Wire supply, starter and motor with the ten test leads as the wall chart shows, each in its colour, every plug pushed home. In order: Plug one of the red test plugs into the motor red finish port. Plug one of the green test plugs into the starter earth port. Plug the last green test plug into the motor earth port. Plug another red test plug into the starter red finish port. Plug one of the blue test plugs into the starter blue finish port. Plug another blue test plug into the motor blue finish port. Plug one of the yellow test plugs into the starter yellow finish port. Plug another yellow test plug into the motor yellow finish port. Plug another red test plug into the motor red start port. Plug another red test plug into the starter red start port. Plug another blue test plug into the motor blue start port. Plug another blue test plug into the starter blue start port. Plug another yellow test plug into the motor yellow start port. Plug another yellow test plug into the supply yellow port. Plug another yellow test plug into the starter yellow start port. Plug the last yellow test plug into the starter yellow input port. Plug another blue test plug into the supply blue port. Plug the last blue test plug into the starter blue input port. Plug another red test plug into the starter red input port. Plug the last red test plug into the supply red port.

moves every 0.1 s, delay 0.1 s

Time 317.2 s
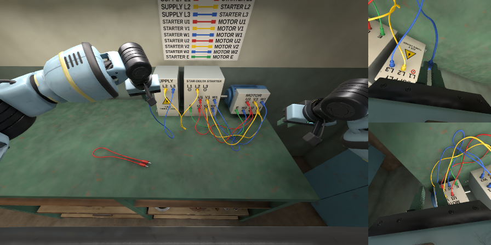C546 R598590333510587549402500521026e637573251 L461581363487587548403500474010e404543295 E500546

hold
hold
hold
B500500497
B500500485
B501500467
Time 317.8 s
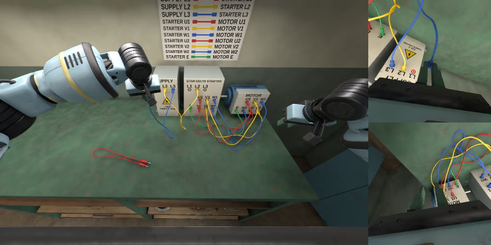C546 R598590333510587549402500521026e637573251 L461581363487587548403500474010e404543295 E500546

B502500451
B502500442
B502500441
B501500446
B501500459
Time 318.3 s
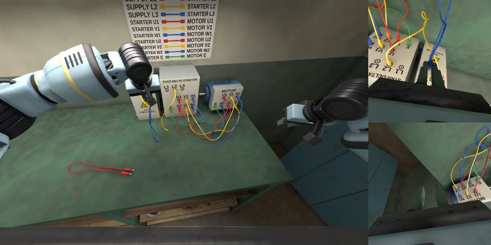C546 R598590333510587549402500521026e637573251 L461581363487587548403500474010e404543295 E500546

B501500477
hold
hold
hold
hold
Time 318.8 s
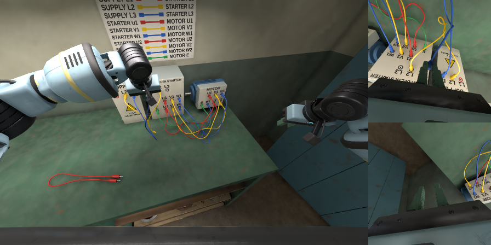C546 R598590333510587549402500521026e637573251 L461581363487587548403500474010e404543295 E500546

hold
hold
hold
L502500501
L511500504
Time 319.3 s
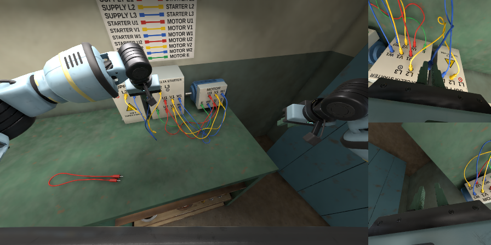C546 R598590333510587549402500521026e637573251 L461581363487587548403500474010e404543295 E500546

L523500508
L540501516
L549503524
L538509530500500500500
L520512532
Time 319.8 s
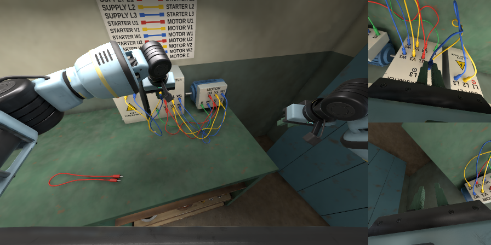C546 R598590333510587549402500521026e637573251 L479582372487587548403499474010e426544302 E500546

L505511525e521502503
L499507515
L498503508
L499501503
hold
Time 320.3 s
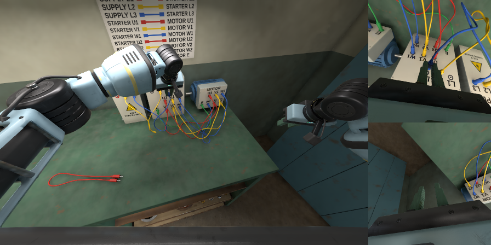C546 R598590333510587549402500521026e637573251 L481586381487587548403500474010e432545302 E500546

hold
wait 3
L499500503
L499500507
L500501508
L500501507
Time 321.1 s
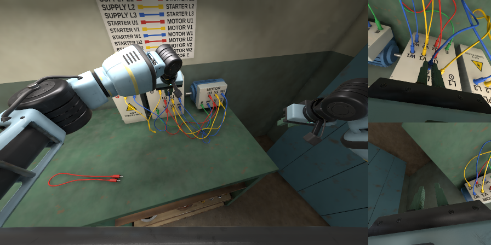C546 R598590333510587549402500521026e637573251 L481586383487587548403500474010e434545302 E500546

L498500506
L497500507
L498500509
L498501510
L497501511
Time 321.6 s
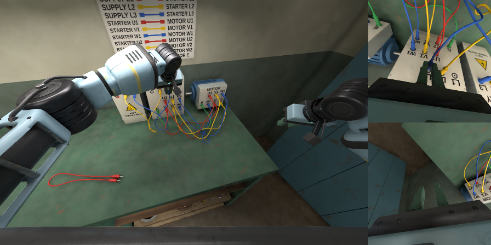C546 R598590333510587549402500521026e637573251 L480586386487587548403500474010e436545303 E500546

L497501512
L497501510
hold
L499501502
L500500499
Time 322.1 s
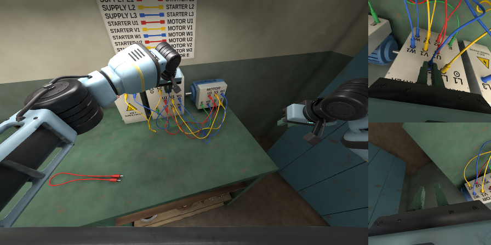C546 R598590333510587549402500521026e637573251 L479586389487587547403499474010e439545303 E500546

L500500498
hold
hold
L501500499499499500515
L501499499
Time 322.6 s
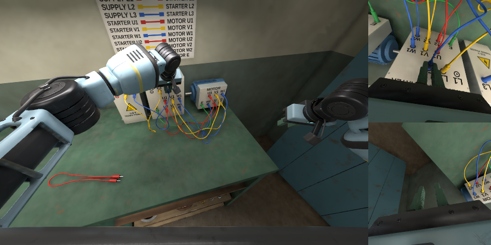C546 R598590333510587549402500521026e637573251 L479586389487586549403500474010e437545302 E500546

L501494496500500500500
L501488490500501500500
L498482479500505500500
L494482468500510500500e458491495
L486493463501516500500e445497491
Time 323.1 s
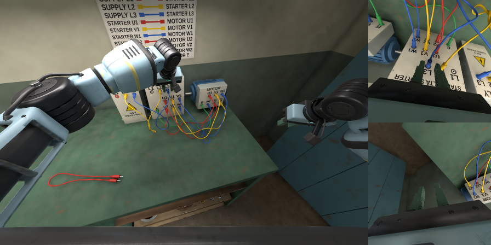C546 R598590333510587549402500521026e637573251 L479581382489587549402500479025e427542302 E500546

L479508462500520500500e439507486
L475518462499522500500e439514481
L475518464500524500500e443514477
L475518463500525500500e446513473
L474521462500525500500e450513470
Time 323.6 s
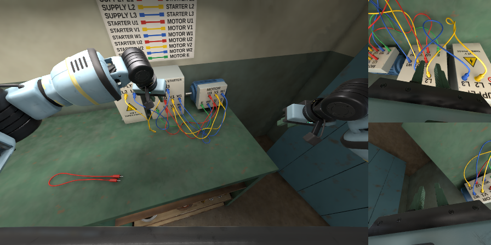C546 R598590333510587549402500521026e637574251 L468587362509586550402499518025e397548291 E500546

L474520462500525500500
L474520461499525500500
L474521460499525500500
L474520461500525500500
L474520461500525500500
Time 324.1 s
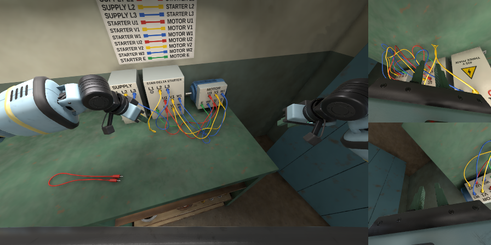C546 R598590333510587549402500521026e637573251 L454597340530587540420500560025e374554271 E500546

L475520461500525500500
L475520461499525500500
L475519463499524500500
L475519463500523500500
L475520463500524500500
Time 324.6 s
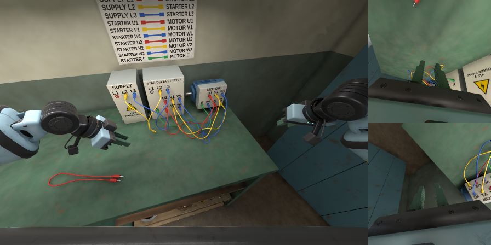C546 R598590333510587549402500521026e637573251 L442607322544587525451500587025e363555254 E500546

L476519464500524500500
L477520465500522500500
L480523471500519500500
L485524479500514500500
L492520488500508501500
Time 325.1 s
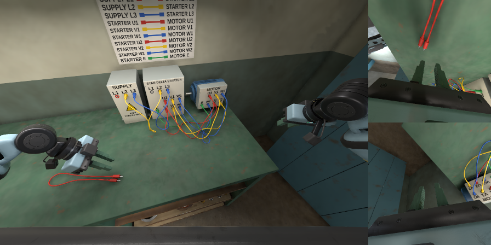C546 R598590333510587549402500521026e637573251 L430618303550586506490500599025e358554239 E500546

L497513495
L500507499
hold
hold
hold
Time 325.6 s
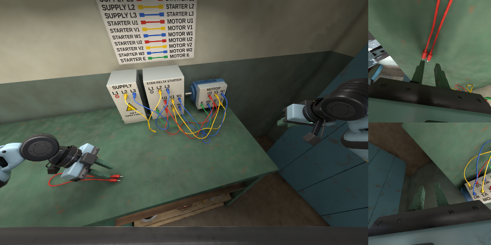C546 R598590333510587549402500521026e637573251 L428624299550587502497500600025e358555238 E500546

hold
L508503500500501500492e501499506
L517506500
L524509500
L525512499
L517516500
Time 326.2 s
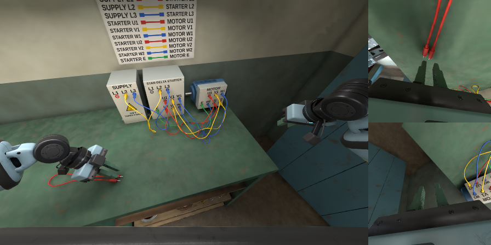C546 R598590333510587549402500521026e637573251 L437628299550587501498500600017e360558244 E500546

L506518500
L494513500500500499500
L486505499
L484501499500500500500
L485500500
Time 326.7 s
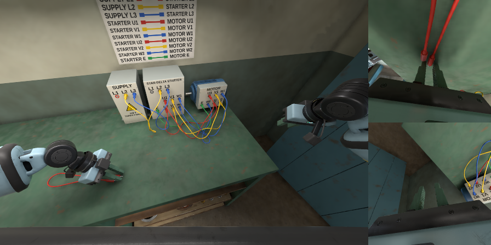C546 R598590333510587549402500521026e637573251 L434634299550586501498500600017e360559244 E500546

L489500500
L493500500
hold
L499500500
hold
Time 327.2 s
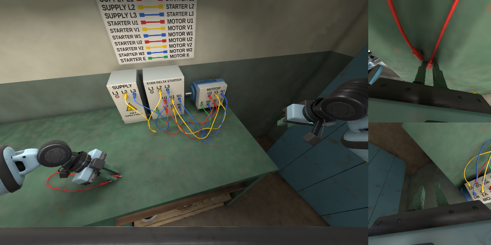C546 R598590333510587549402500521026e637573251 L430634299550587501498500600017e359558242 E500546

hold
hold
L500500500500500500483
hold
hold
hold
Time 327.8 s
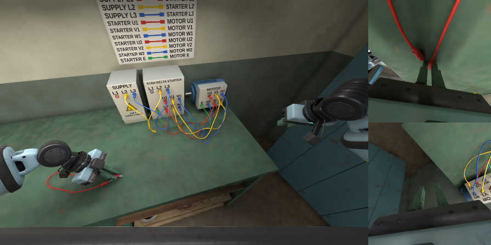C546 R598590333510587549402500521026e637573251 L430634299550587501498500600011e359558242 E500546

hold
hold
L500493500
L501483502500499500500
L504472508500494500500
L508465515500488500500
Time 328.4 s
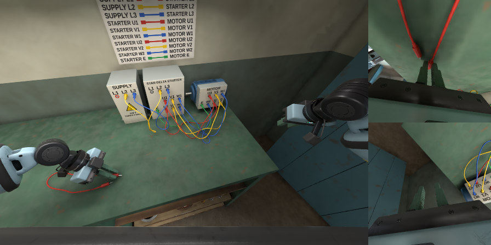C546 R598590333510587549402500521026e637573251 L431629300550587502496500600010e359556241 E500546

L513467524500481500500
L517472531500476500500
L518476535500474500500e507498522
L519478536500473500500e510498527
L519478536500472500500e512498530
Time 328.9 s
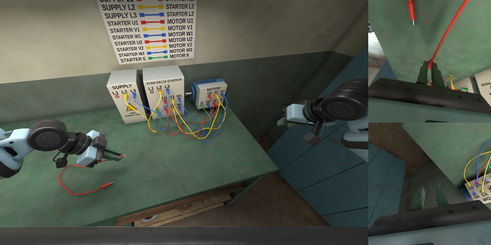C546 R598590333510587549402500521026e637573251 L439613315545587522457500590010e362555250 E500546

L519478536500471500500
L519478537500471499500
L519477537500471499500
L518477537500471500500
L518477536500471500500
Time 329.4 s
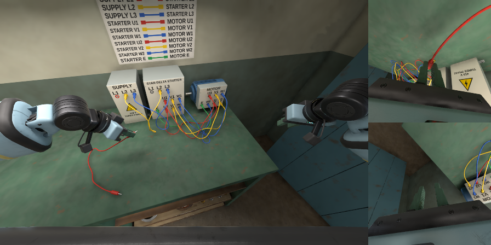C546 R598590333510587549402500521026e637573251 L449601335528587541417500556010e373554270 E500546

L519478535500471500500
L519479535500472500500e538489538
L518479535500472500500e540486535
L517479534500473500500
L516482536500474500500
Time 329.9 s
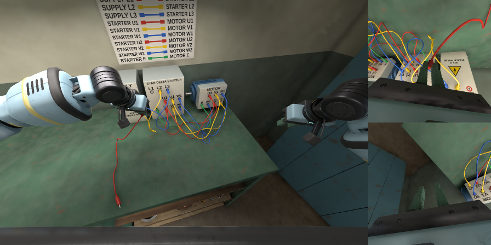C546 R598590333510587549402500521026e637573251 L457590352506587549401500512010e389550286 E500546

L514487537500476500500
L507495536500483500500
L501503533500490500500
L497507525
L497507514501499500500
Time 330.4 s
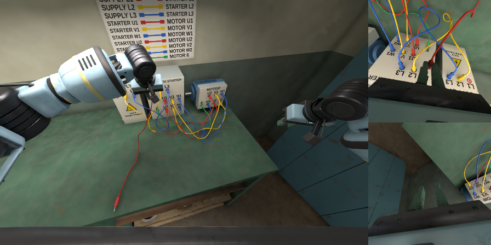C546 R598590333510587549402500521026e637573251 L463585373487587548403500474010e412547298 E500546

L497504506
hold
hold
hold
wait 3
L500501505
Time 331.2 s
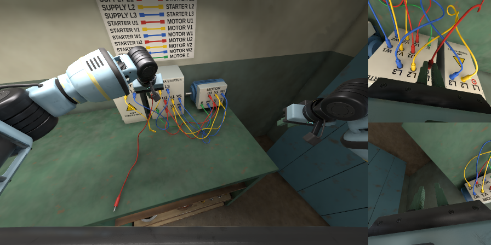C546 R598590333510587549402500521026e637573251 L462586376487586549403500474010e412548298 E500546

L499502509
L499502509e505497502
L498501508
L498500507
L498500507
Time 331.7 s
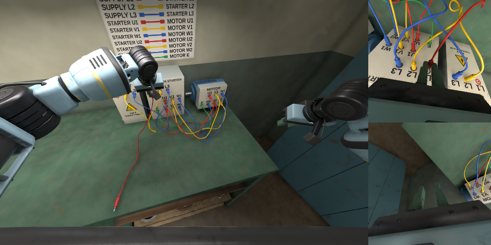C546 R598590333510587549402500521026e637573251 L461587380487586549403500474010e414547299 E500546

L498500509
L498500511
L497500512500500500500
L497501512
hold
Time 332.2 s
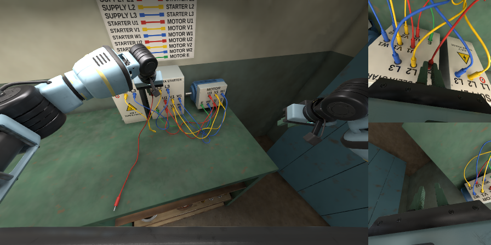C546 R598590333510587549402500521026e637573251 L460586384487587547404499474010e418547300 E500546

hold
L499500502
L500500499
L501500498
hold
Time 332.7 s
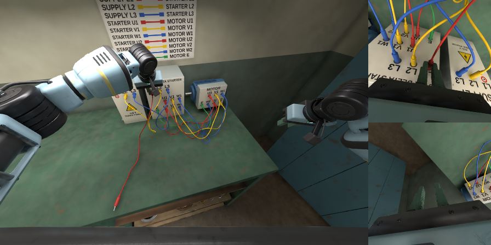C546 R598590333510587549402500521026e637573251 L460586384487587548404500474010e417547299 E500546

hold
L500500502
L499500505
L499500506
L499501505501500500514
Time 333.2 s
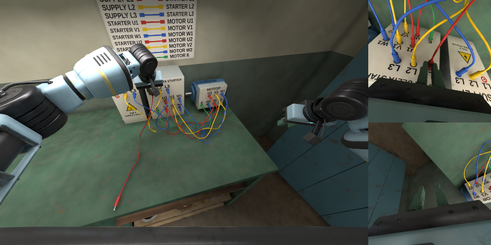C546 R598590333510587549402500521026e637573251 L460586384487587548403500474010e417547300 E500546

L499500503
L500500500501500500514
L503495495
L504488489500502499500
L502481478500508499500
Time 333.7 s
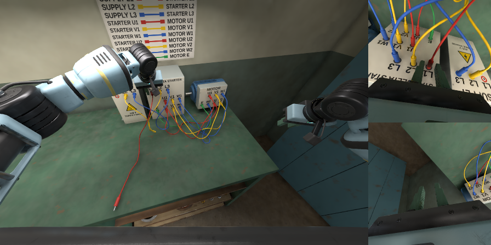C546 R598590333510587549402500521026e637573251 L460585383487587548403500474026e416546299 E500546

L500482468501515500500e466492488
L498492465501523500500e460497484
L496503466500529500500
L494511468500532500500
L494513469500533500500
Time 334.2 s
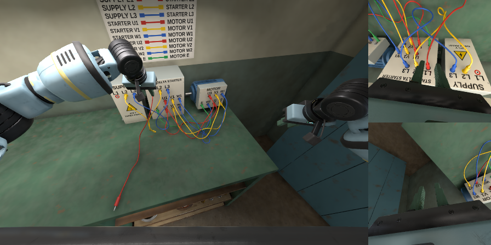C546 R598591333510587549402500521026e637573251 L460581367506586550401500512026e395547290 E500546

L494514469500533500500
L494513469500533500500
L494514469499533500500e475506478
L494514469499532500500
L494513468500532500500
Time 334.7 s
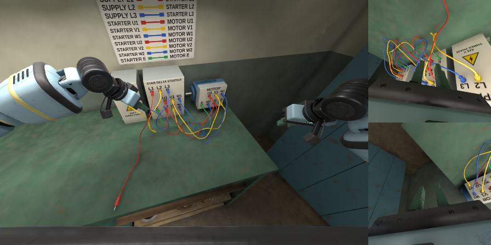C546 R598591333510587549402500521026e637573251 L457588351531587539422500563026e382552281 E500546

L494514467500533500500
L493513468500533500500
L493514468500533500500
L493514468500533500500
L493514468500533500500
